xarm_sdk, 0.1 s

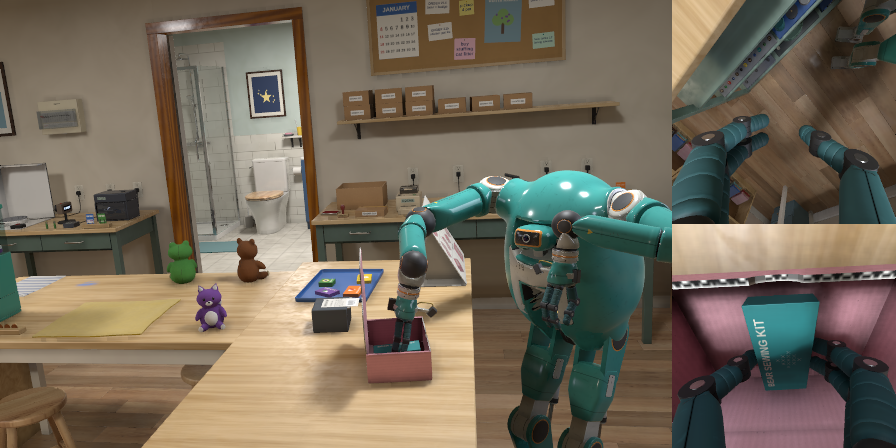R 612 -78 41, 19 -15 -97, 61 79 0, 53, tips 0 -36 145, 12 35 147, -12 35 147. L 369 255 136, 13 1 -99, -99 0 -13, 32, tips 0 25 146, 12 -24 147, -12 -25 147. Base. Camera 1637 1180 732, -55 -81 -21, -81 58 -8
right.set_servo_cartesian([612.4, -78.3, 41.0, -179.8, 13.7, 142.6])
right.set_gripper_position(358)
right.move_thumb(0.0, -35.5, 145.5)
right.move_index(11.5, 34.6, 146.6)
right.move_middle(-11.5, 34.7, 146.6)
left.set_servo_cartesian([369.2, 255.3, 136.2, -172.3, 0.3, -89.9])
left.set_gripper_position(219)
left.move_thumb(0.0, 25.2, 145.5)
left.move_index(11.5, -24.2, 146.7)
left.move_middle(-11.5, -24.6, 146.7)
base.move(0.0, 0.0, 0.0)

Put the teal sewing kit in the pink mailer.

right.set_servo_cartesian([612.6, -78.4, 25.3, -180.0, 13.8, 142.6])
right.set_gripper_position(257)
right.move_thumb(0.0, -24.5, 143.5)
right.move_index(11.5, 24.6, 145.5)
right.move_middle(-11.5, 25.4, 145.3)
left.set_servo_cartesian([369.0, 255.5, 136.6, -172.2, 0.3, -89.9])
left.move_thumb(0.0, 25.0, 145.4)
left.move_index(11.5, -25.1, 146.7)
left.move_middle(-11.5, -24.3, 146.7)
base.move(0.0, 0.2, 0.0)
